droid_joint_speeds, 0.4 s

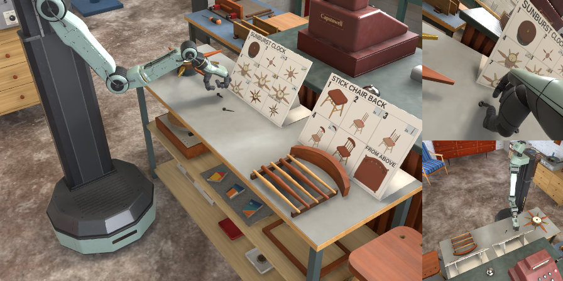R joints -61 23 93 6 -78 -8, 351 578 40, 0 1 -100, 34 94 1, 13, tips 22 34 129, 23 79 131, 8 52 90, -13 48 80. Torso joints 582. Base. Camera 1886 -411 1105, -69 42 -60, 55 83 -5

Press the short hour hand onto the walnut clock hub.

[0.01, 0.03, -0.07, 0.00, 0.03, -0.03, 0.89, 0.000, 0.000, 0.000, 0.000, 0.000, 0.000, 0.000, 0.000, 0.000, 0.000, 0.000, 0.000, 0.000, 0.000, 0.000, 0.000]
